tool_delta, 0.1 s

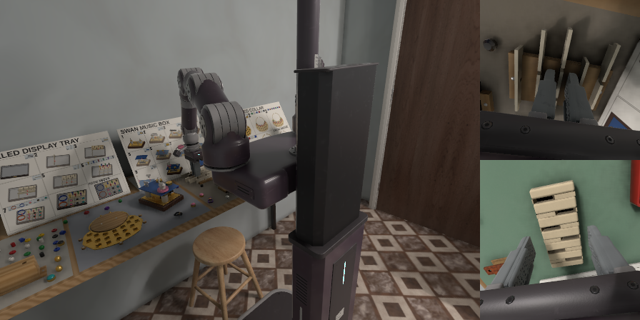R 335 440 1328, 0 100 0, -82 0 -58, 70. L -246 468 1068, 0 100 0, -63 1 78, 16. Base. Camera 497, -3 36 93, 100 7 0

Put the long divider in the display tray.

L500500500499500500484 B500500500
